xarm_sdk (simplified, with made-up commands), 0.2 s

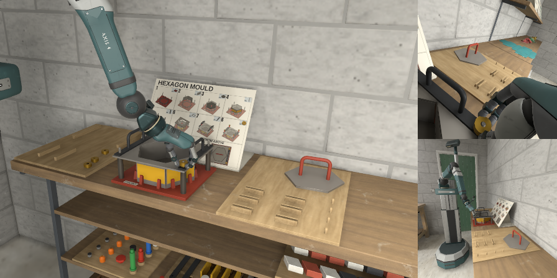R 498 411 119, -9 36 -93, 97 25 1, 15, tips 5 31 123, 22 62 126, 2 61 125. Base. Camera 987 -431 553, -41 84 -35, 89 45 3
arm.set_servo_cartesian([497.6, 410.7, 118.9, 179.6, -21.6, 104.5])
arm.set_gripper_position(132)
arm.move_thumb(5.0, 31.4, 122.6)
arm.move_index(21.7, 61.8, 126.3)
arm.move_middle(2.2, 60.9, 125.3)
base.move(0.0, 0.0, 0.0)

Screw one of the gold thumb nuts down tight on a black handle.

arm.set_servo_cartesian([499.5, 408.1, 116.9, 179.7, -22.3, 103.5])
arm.set_gripper_position(1)
arm.move_thumb(28.5, 69.3, 104.7)
arm.move_index(19.9, 34.0, 113.4)
arm.move_middle(4.7, 44.7, 117.7)
